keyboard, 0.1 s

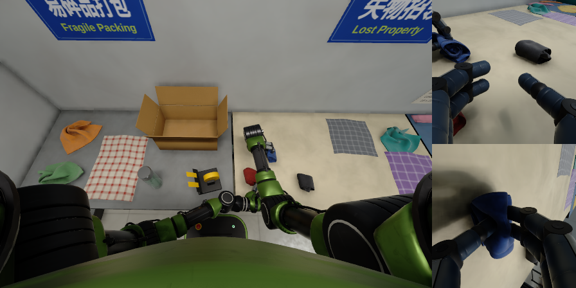R 297 859 412, 78 62 4, 62 -78 3, 6, tips 0 -14 146, 12 9 148, -12 8 148. L 256 822 196, 78 24 58, 59 0 -80, 32, tips 0 25 146, 12 -24 147, -12 -24 147. Base. Head 0 62. Camera 1712, 0 88 47, 100 0 0

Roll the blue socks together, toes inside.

R> x6
